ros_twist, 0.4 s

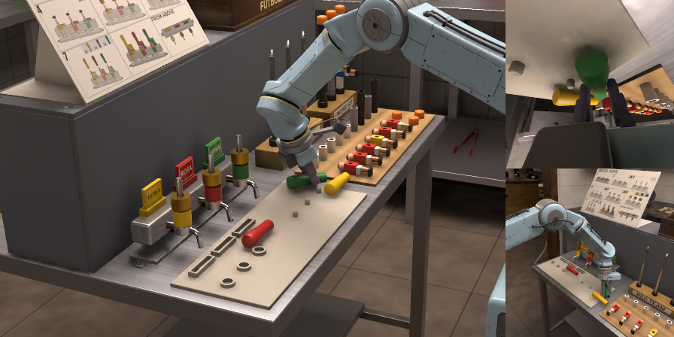R 633 -221 31, -23 -29 -93, 78 -62 0, 23. Base. Camera 8 1260 741, 42 -82 -39, -89 -44 -4

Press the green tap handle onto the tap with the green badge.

twist: {linear: {x: 0.052, y: 0.058, z: 0.107}, angular: {x: 0.25, y: -0.67, z: -0.40}}
gripper: {position: 0.014}
cmd_vel: {linear: {x: 0.000, y: 0.000}, angular: {z: 0.000}}
